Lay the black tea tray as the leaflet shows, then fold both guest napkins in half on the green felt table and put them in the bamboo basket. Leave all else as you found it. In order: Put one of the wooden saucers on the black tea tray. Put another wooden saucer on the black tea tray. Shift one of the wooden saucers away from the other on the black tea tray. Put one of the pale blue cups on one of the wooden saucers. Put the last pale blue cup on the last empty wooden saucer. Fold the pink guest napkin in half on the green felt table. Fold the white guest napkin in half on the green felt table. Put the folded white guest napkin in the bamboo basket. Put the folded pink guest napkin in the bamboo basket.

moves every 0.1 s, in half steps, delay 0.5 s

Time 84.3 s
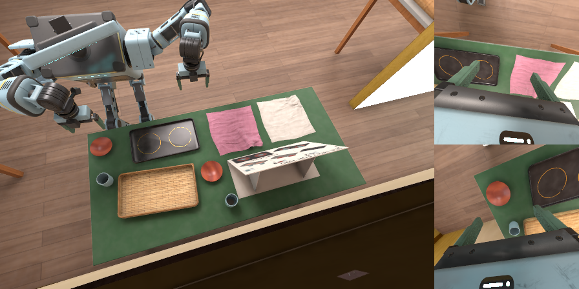C566 R376697354500600500598500518110e302658369 L482695410501600500598499517110e485655486

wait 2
L503502499499498502500
L503506499497494503500
L505508497494490504500e511522506
L506512494492486506500e517532506
L508516490491482510500e520538504
L506518487490480511500e522546503
L504520482489478513500e523552501
L501524477489476515500e524558497
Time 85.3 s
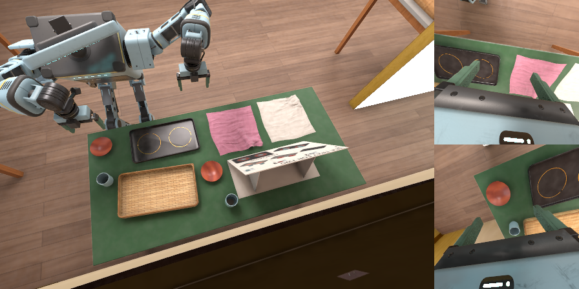C566 R376697354500600500598500518110e302658369 L483696409498600497597503523110e486657486

L497526472488474517500e525562489
L490526465489474520500e525568481
L485528461493472521500e524568472
L482532458498470520500e522568465
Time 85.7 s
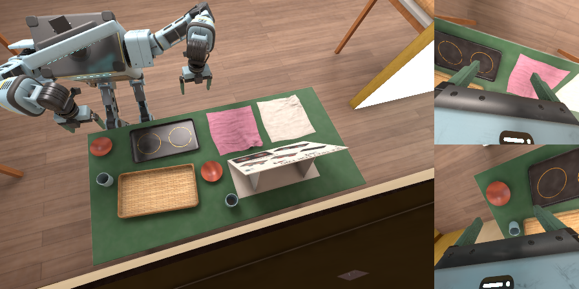C566 R376697354500600500598500518110e302658369 L484700406490599487592514537110e491667487

L477534455503470522500e520562454
L468534451506472521500e518556445
L461530447509474518500e513554437
L453524444510474516500e509544427
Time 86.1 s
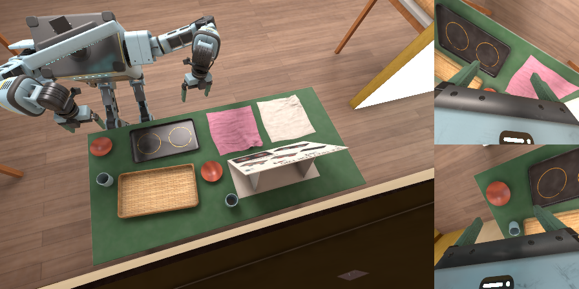C566 R376697354500600500598500518110e302658369 L482706400480596478581528552110e497681483

L449522445515474513500e504532423
L447524451520476509500e500518424
L447522457525474502500e495508420
L448520460525474496500e490500421
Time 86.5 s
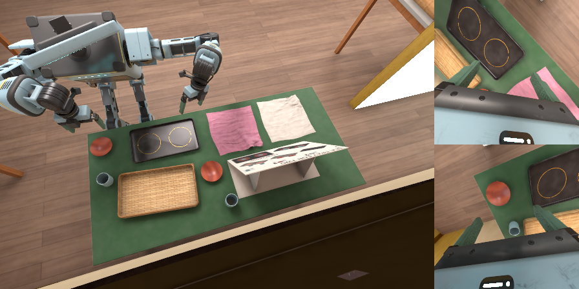C566 R376697354500600500598500518110e302658369 L474714387470592477560537571110e500694471

L449514462522474490500e486488422
L452508467521476488500e483482425
L457504471518476485500e482476435
L463500473515474482500e478472438
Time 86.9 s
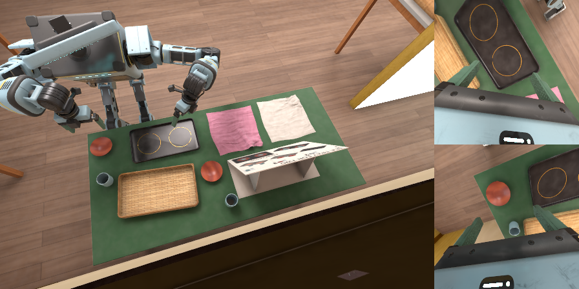C566 R376697354500600500598500518110e302658369 L464718378468594484545529584110e500699454

L468496475511474478500e477462444
L473496479508476475500e477462450
L480492483506478477500e477462456
L484490486503480478500e476464465
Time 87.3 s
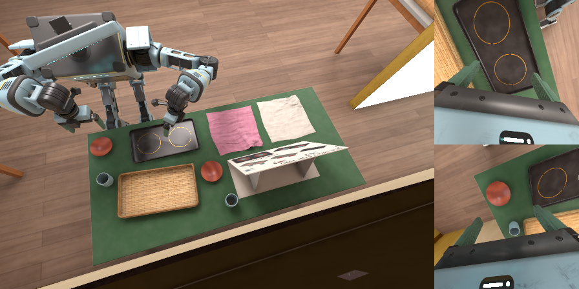C566 R376697354500600500598500518110e302658369 L454720370479598495530512595110e496695437

L488488485501480479500e478462472
L493490489500482481500e480468477
L496490492501486485500e483474482
L496492492500490487500e487478487
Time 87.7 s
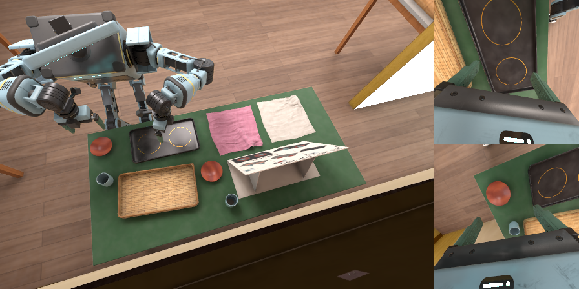C566 R376697354500600500598500518110e302658369 L448719365496600500512501599110e491687426

L497496495499492491500e490486491
L499496497497496495500
hold
hold
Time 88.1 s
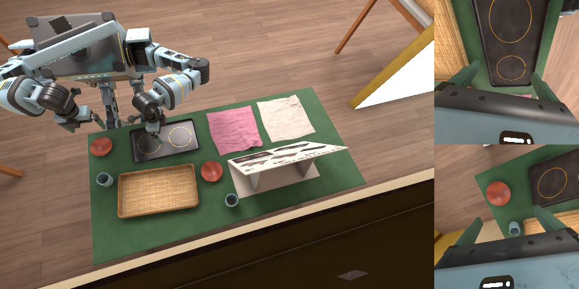C566 R376697354500600500598500518110e302658369 L446717363512599501498499600110e487680421

R490526505496492499500
R480554508492484497500
R471578511491478497500
R468590515491472497500
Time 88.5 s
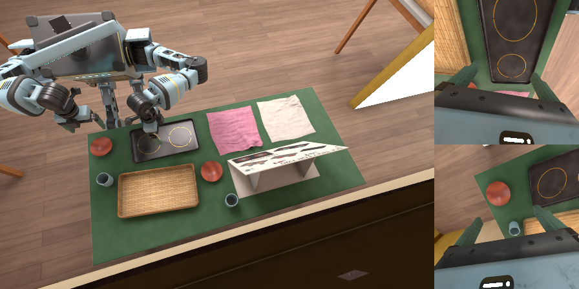C566 R376697354500600500598500518110e302658369 L446716362515599500495500600110e485678420

R467596516489470496500
R467592516489472496500e451538488
R472576514493478496500e462528494
R482554511495484496500e472524495
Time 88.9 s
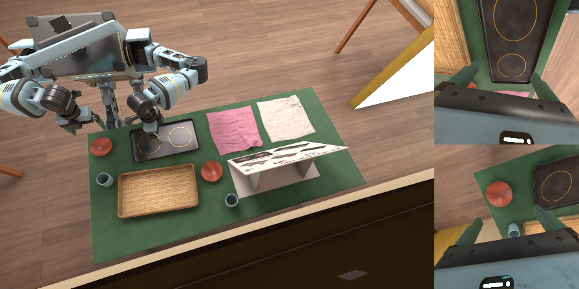C566 R372707356502600496596500528110e295662366 L446716362515599500495500600110e485678420

R490534505496490499500
R493520502498494499500
hold
hold
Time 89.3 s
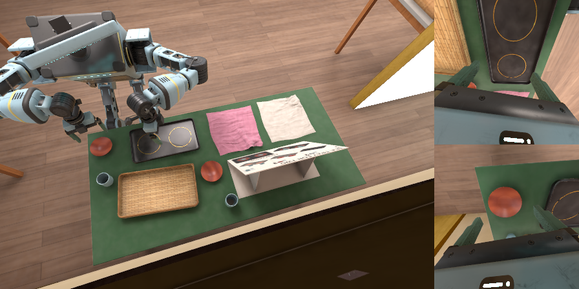C566 R364728360507599488588500548110e284671363 L446716362515599500495500600110e485679419

R500500500
hold
hold
R500522500
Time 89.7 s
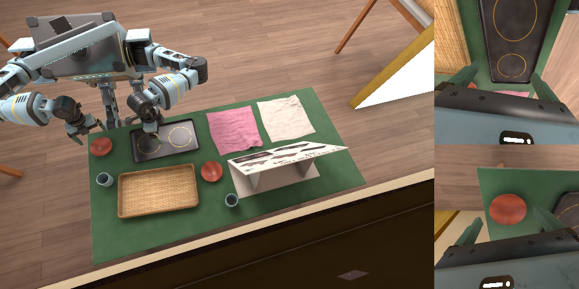C566 R363732360508599487586500551110e282674363 L446716362515599500495500600110e485679419

R500546500
R501554496
R503550492
R506536487
R510520482
R514510477
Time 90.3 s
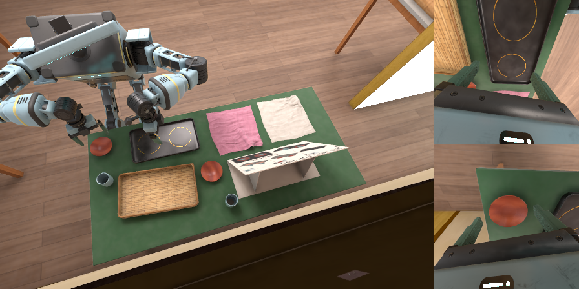C566 R363737360508599488586500551110e282676362 L446716362515599500495500600110e485679419

R513508479
R506506487
R502502494
hold
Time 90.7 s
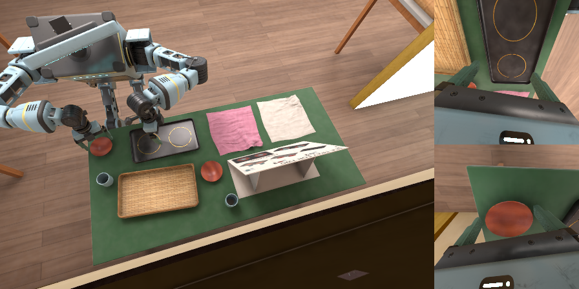C566 R365745357508599488586500551110e284681361 L446716362515599500495500600110e485679419

R500498500498500499472
hold
R500500500
hold
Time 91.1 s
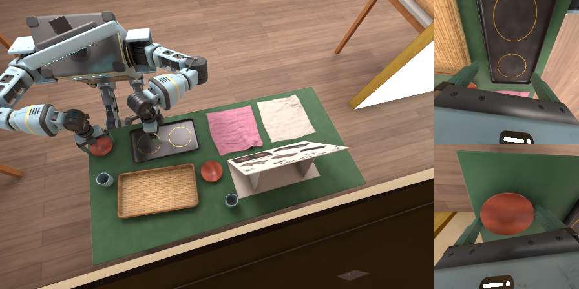C566 R366746354508599488586500551110e285682360 L446716362515599500495500600110e485679419

hold
hold
R503472505e503476505 Le500500500
R504442514500498500500
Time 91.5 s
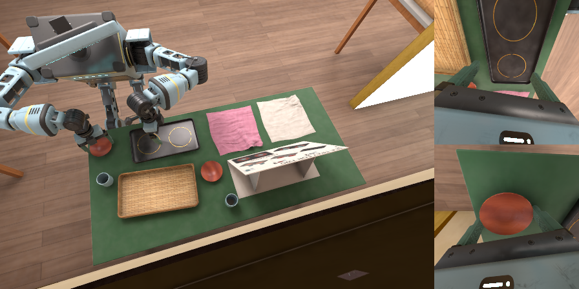C566 R366746354508599487586500551101e285682360 L446716362515599500495500600110e485679419

R514434540500490500500
R522446566501482503500
R523470571501480503500
R520494559500482500500
R512502534
R503502511
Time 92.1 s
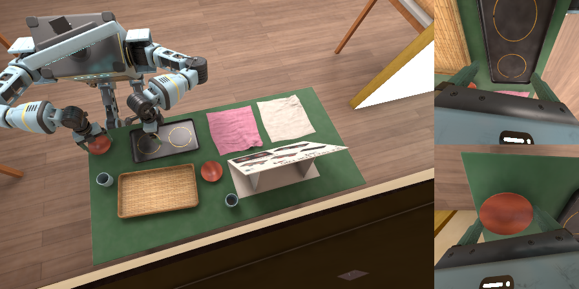C566 R368737359509599487584500554101e286676362 L446716362515599500495500600110e485679419

hold
hold
hold
B500502499
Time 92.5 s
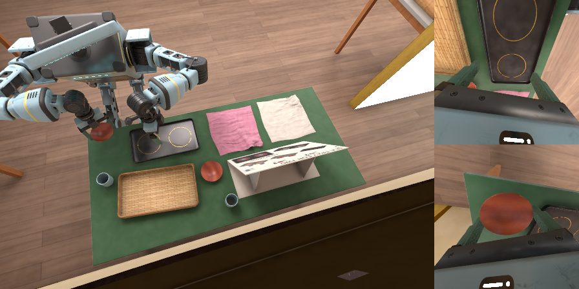C566 R372733371509599488577500564101e291673362 L446716362515599500495500600110e485679419

B501506497
B502510496
B502514494
B503518492
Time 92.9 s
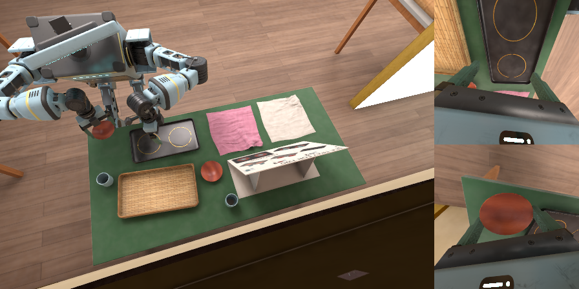C566 R372733371510599488577500564101e291674362 L446716362515599500495500600110e485679419

B504521490
B504524489
B505528488
R502500501 B505531487
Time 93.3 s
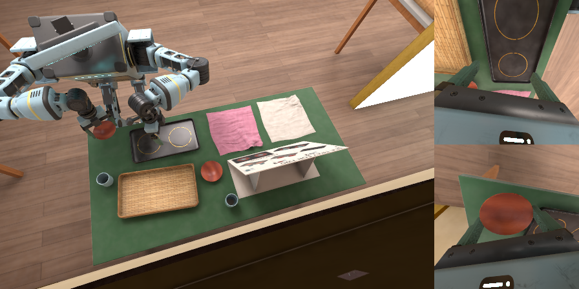C566 R375733371509599488578500562101e294674363 L449716361515599500497500600110e489679418

B506533486
B506534485
B506535484
B506537484
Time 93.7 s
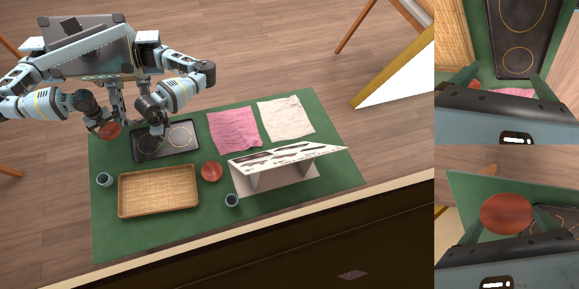C566 R381733370509599488580500560101e301674365 L455716358515599500500500600110e497679413

B507538484
B507538483
B507537483
B507536484
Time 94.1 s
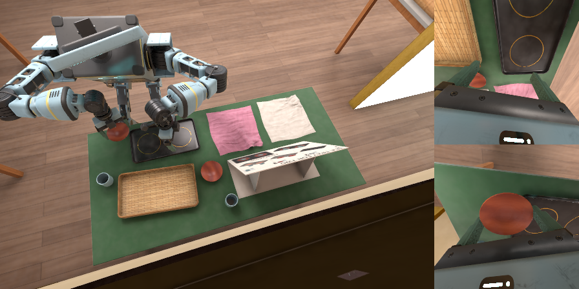C566 R392733368508599487583500556101e311674367 L465716353515599499504500600110e510679406

B506535484
B506534485
B506532486
B505529487
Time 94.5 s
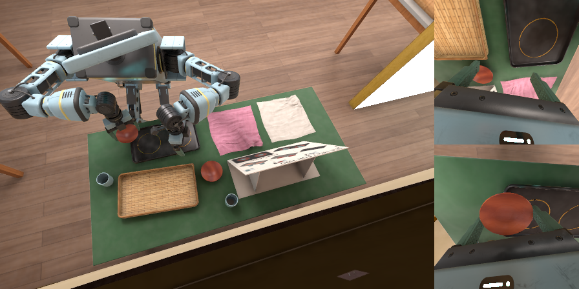C566 R404733366508599487585500552101e322674369 L475716347515599498510500600110e523679398

B504527488
B504524489
B504520491
B503516493
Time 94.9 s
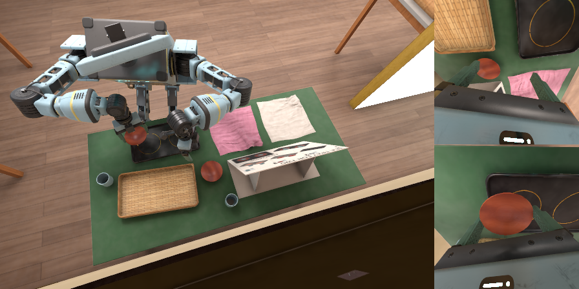C566 R414733364507599487588500548101e333674370 L485716341515599498514500599110e534679390

B502513494
B501509496
B501505498
hold
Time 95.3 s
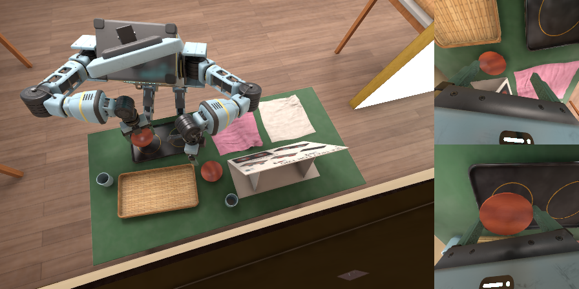C566 R421733362507599486589500545101e340674371 L491716337514599497517500598110e542679384

hold
hold
hold
hold
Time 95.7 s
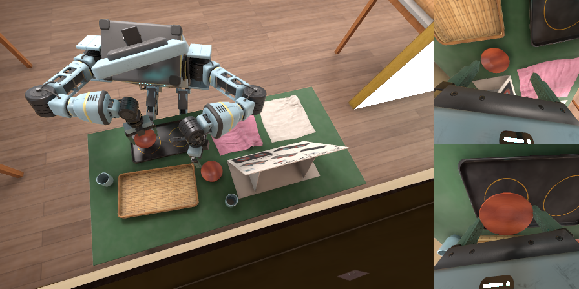C566 R424733361506599486590500544101e343674371 L494716335514599497519500598110e545679382

hold
R501524503
R503544505
R501546503
R502536501
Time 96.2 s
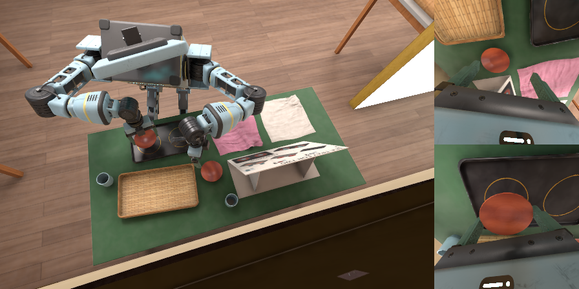C566 R423733361506599486590500544101e343674371 L493716335515599497519500598110e545679381

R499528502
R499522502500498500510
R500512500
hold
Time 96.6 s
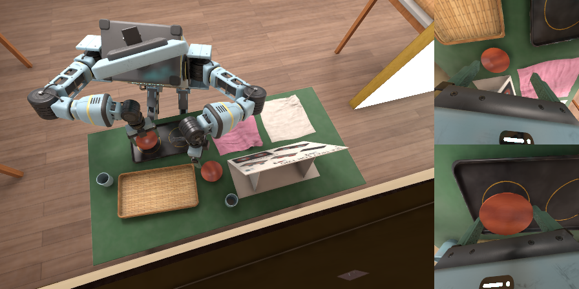C566 R424741361506599486590500544101e344677370 L493716335515599497519500598110e545679381

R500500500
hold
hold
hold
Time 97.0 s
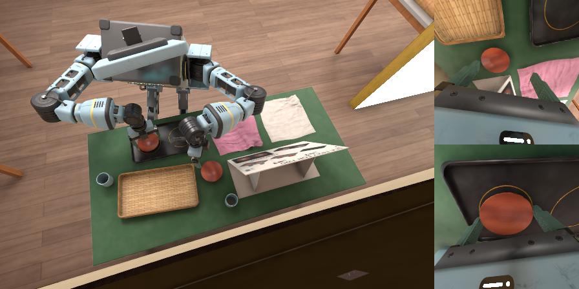C566 R424745361507599486590500545110e344680369 L493716335515599497519500598110e545679381

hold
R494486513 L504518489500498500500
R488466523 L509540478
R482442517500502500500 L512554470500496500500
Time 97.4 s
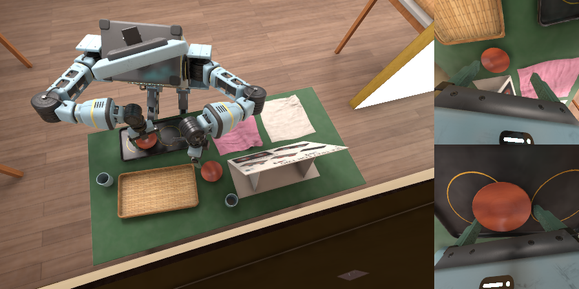C566 R424745361507599486590500545110e344680369 L493716335515599497519500598110e545679381

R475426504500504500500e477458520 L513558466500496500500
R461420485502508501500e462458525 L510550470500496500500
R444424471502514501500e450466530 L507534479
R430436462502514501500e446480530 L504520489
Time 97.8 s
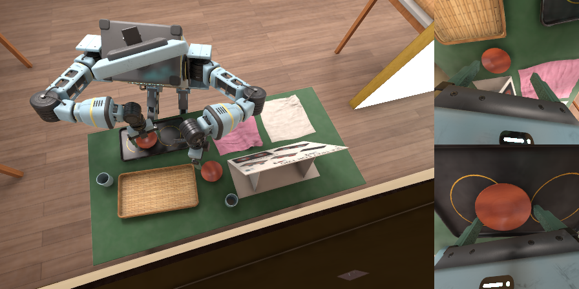C566 R422742364507599486590500545110e342678370 L494720333515599497518500598110e545680381

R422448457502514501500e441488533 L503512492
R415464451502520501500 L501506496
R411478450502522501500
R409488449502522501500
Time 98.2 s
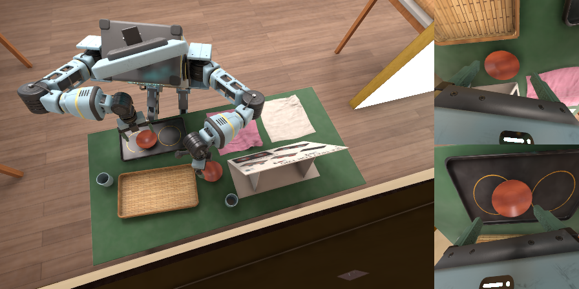C566 R414725361506599486592500539110e334670375 L497731327515599498515500599110e545685379

R408498448504522501500
R408504448503522503500e460510527
R409506449501522503500
R409506449499522502500
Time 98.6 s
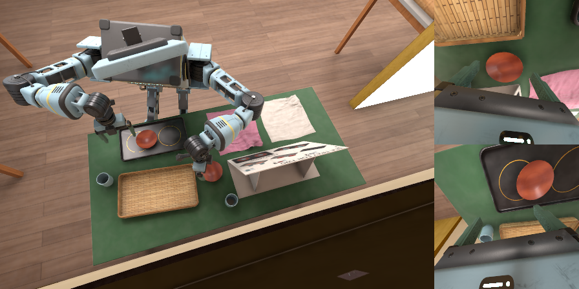C566 R393716350504599487597499524110e321669382 L497732326515599498515500599110e545686379

R413510452502520501500
R427512461502516501500
R447510470501512503500
R472504484499508502500
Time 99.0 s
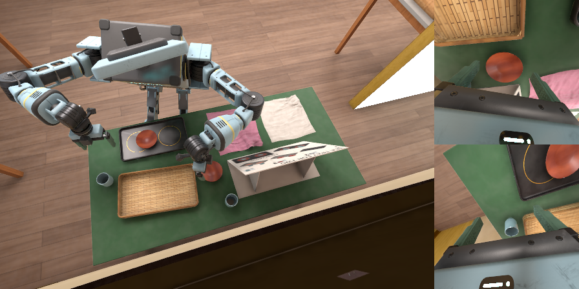C566 R376716340501599489600500509110e311673388 L497732326515599498515500599110e545686379

hold
R500500500
hold
L500504500
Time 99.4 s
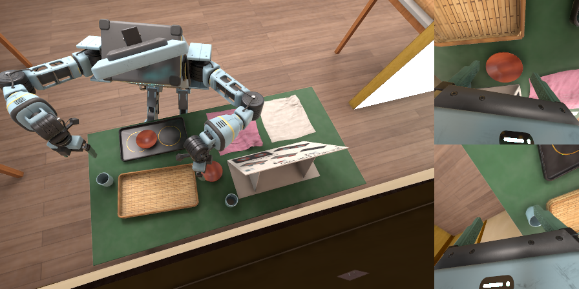C566 R360719331500600490600500497110e307676391 L497732326515599498515500599110e545686379

L503522499
L507544498
L512554496
L515550494e507516504
L518536496e508508507
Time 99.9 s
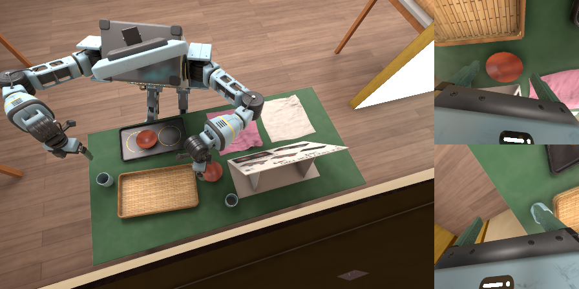C566 R359719331499599490600500495110e306676391 L497732326515599498515500599110e545686379

L522520497
L527512496
L525508496
L515504499
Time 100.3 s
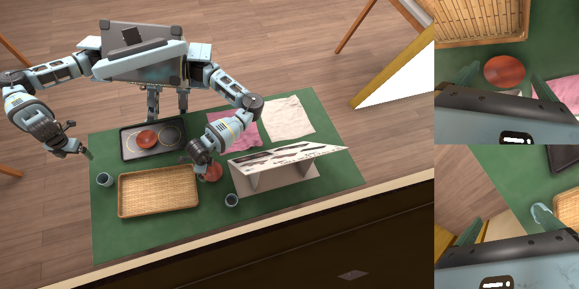C566 R359719331499599490600500495110e306676391 L499742325515599498515500599110e546690379

hold
hold
L500500500500500500472
hold
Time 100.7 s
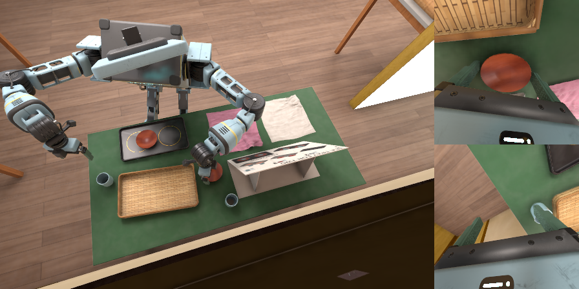C566 R359719331499599490600500495110e306676391 L504746324515599498515500599110e548691382

hold
hold
hold
hold
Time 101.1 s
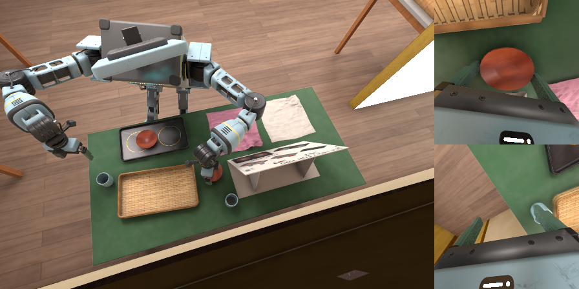C566 R359719331499599490600500495110e306676391 L505746324515599498515500599108e549691382

L497474501
L493450508
L477442526500512500500
L460446546500524500500
L447454558500528500500
Re500500500 L440466567502528501500e496478501
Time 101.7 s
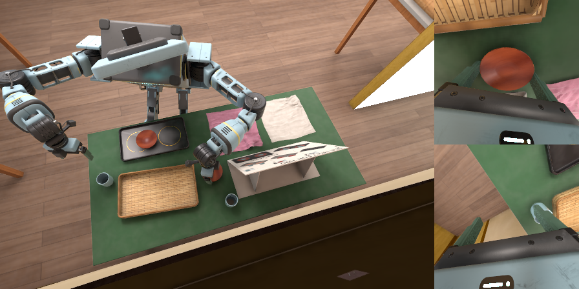C566 R359719331499599490600500495110e306676391 L505744324515599498515500599103e549691382

L443480565503530499500e494478498
L444488561502534501500
L441496563502534501500
L439500568502534501500
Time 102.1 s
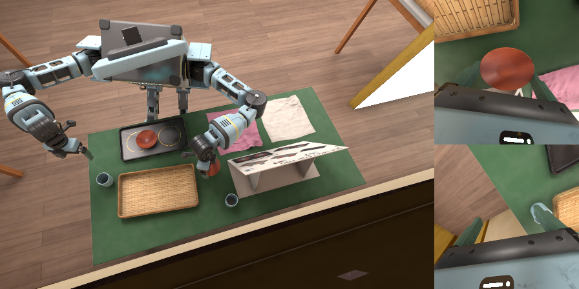C566 R359719331499599490600500495110e306676391 L499734331514599495526501596103e549687383

L439504570500534500500
L439508570500532500500
L440510567502532501500
L444512561502530501500e463488473
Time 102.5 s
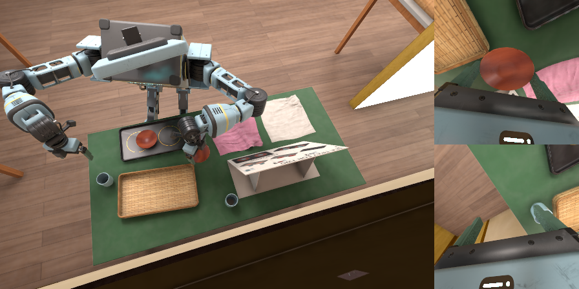C566 R359719331499599490600500495110e306676391 L484730347513599492551500586103e547683382

L454512550502524501500
L467508535502518501500
L480506521499512502500
L490504511
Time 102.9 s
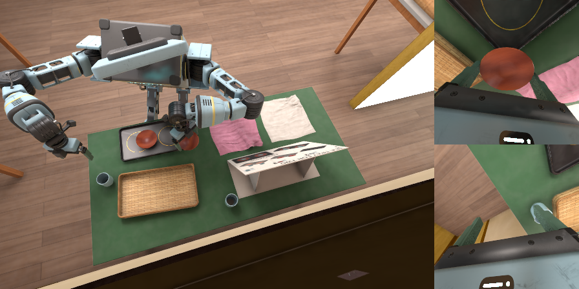C566 R359719331499599490600500495110e306676391 L472731360511599489569500572103e541682376

L496502507500502500500
hold
L500500500
hold
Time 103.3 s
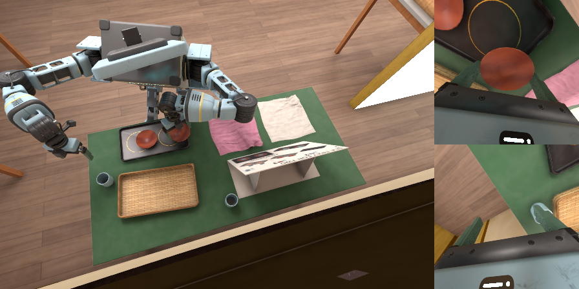C566 R359719331499599490600500495110e306676391 L463733370509599488581500559103e534681372

hold
L474500502
L451500503
L444500503
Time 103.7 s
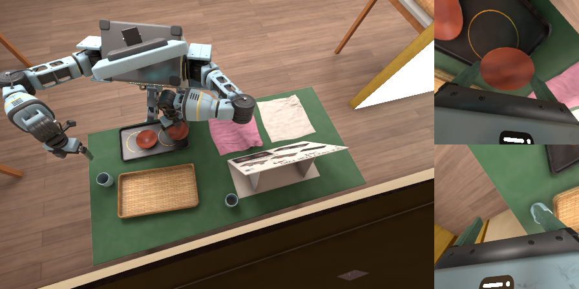C566 R359719331499599490600500495110e306676391 L462733371509599488581500558103e534681372

L454500504
L469500504
L480500502
hold
hold
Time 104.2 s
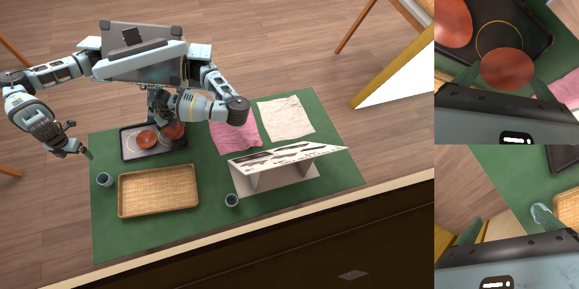C566 R359719331499599490600500495110e306676391 L453733372509599488581500558103e525680367

hold
L498524499
L494544498
L494546498
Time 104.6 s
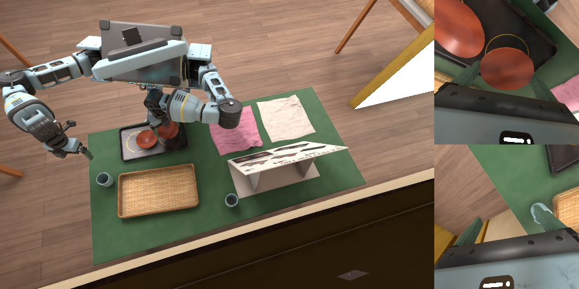C566 R359719331499599490600500495110e306676391 L449733372509599488581500558103e520679365

L498536499e495514496
L499528502
L499522502500500500510
L500512500
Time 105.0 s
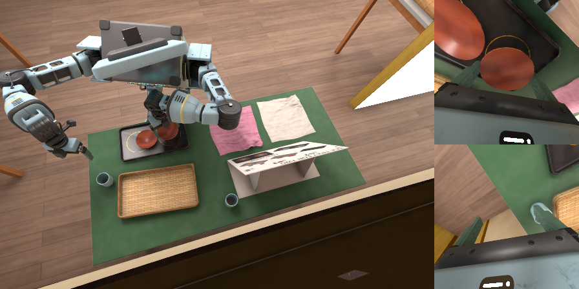C566 R359719331499599490600500495110e306676391 L449738372509599488581500558103e519682364

hold
L500500500
hold
hold
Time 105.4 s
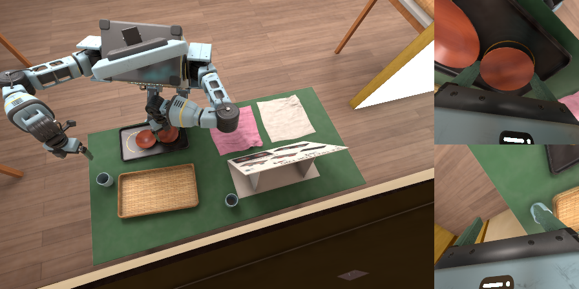C566 R359719331499599490600500495110e306676391 L448745372509599488581500558110e518685363

L500476500
L496452499
L476448496500492500500
L451458494500484500500
L427472491500478500500
L409484489500472500500e404480483
